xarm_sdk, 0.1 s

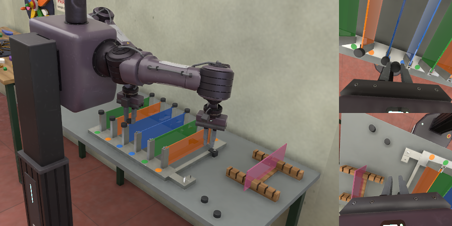R 384 -360 181, 0 0 -100, -42 91 0, 16. L 311 18 155, 0 0 -100, 25 -97 -1, 26. Base. Camera -628 -1069 891, 66 61 -44, 69 -72 6
right.set_servo_cartesian([384.4, -359.6, 181.1, -179.9, 0.1, -154.9])
right.set_gripper_position(126)
left.set_servo_cartesian([311.1, 18.4, 154.9, -179.7, 0.2, 14.2])
left.set_gripper_position(202)
base.move(0.0, 0.0, 0.0)

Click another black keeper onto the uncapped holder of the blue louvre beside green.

right.set_servo_cartesian([384.5, -359.3, 181.1, -179.8, 0.1, -154.9])
left.set_servo_cartesian([307.6, -17.8, 147.0, -179.6, 0.2, 14.7])
left.set_gripper_position(0)
